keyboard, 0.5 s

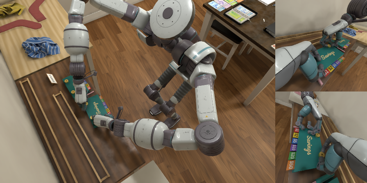R -319 1192 682, 1 100 2, -4 2 -100, 8, tips 24 37 132, 27 75 135, 9 56 78. L -198 1195 606, -4 77 63, 100 0 7, 5, tips 26 -41 132, 26 -78 134, 9 -54 91. Camera 1218, 1 83 55, 100 -1 0

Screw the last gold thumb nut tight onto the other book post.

R> w1 e16 x8 L> z2
